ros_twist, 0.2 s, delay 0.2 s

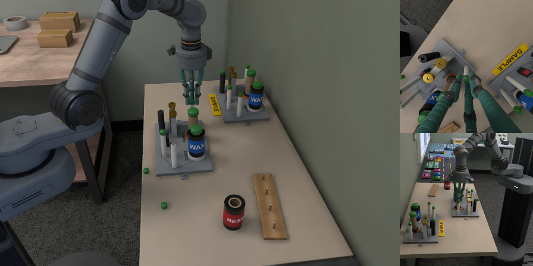R 615 -2 121, 0 0 -100, 63 78 0, 21. Base. Camera 11 -723 718, 52 58 -62, 75 -66 0

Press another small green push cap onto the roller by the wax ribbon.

twist: {linear: {x: 0.001, y: 0.000, z: 0.022}, angular: {x: 0.00, y: 0.00, z: 0.00}}
gripper: {position: 0.027}
cmd_vel: {linear: {x: 0.000, y: 0.000}, angular: {z: 0.00}}
